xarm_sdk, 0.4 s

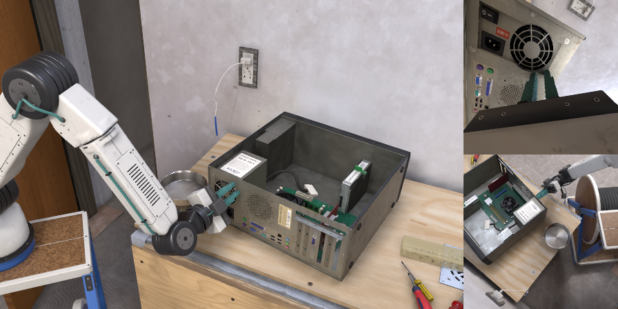R 69 -645 1016, 58 -82 0, 50 36 79, 15. Camera -808 -350 1725, 80 -27 -54, -31 -95 0
arm.set_servo_cartesian([69.1, -645.1, 1016.1, 89.7, 37.7, 35.2])
arm.set_gripper_position(113)

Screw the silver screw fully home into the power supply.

arm.set_servo_cartesian([69.0, -645.2, 1016.3, 90.5, 87.1, 35.9])
